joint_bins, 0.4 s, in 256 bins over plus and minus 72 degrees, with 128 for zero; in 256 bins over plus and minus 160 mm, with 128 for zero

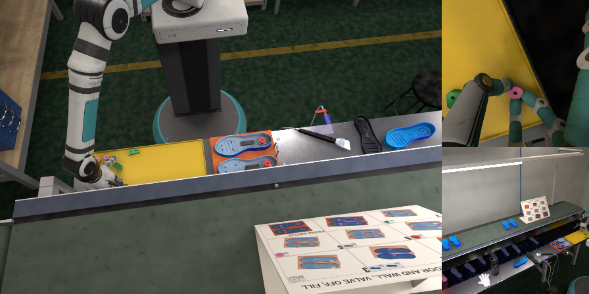R joints 34 67 73 0 40 46, 587 -353 19, 0 0 -100, 17 -99 0, 19, tips 0 -17 146, 112 -36 130, 10 14 146, -10 14 146, -113 -37 129. Torso joints 764. Base. Camera 962 6 1035, -43 6 -90, 14 99 0

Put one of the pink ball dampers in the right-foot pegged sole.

127 119 136 128 129 129 5 128 129 128 122 130 133 128 128 128 129 127 128 135 130 134 128 128 128 128
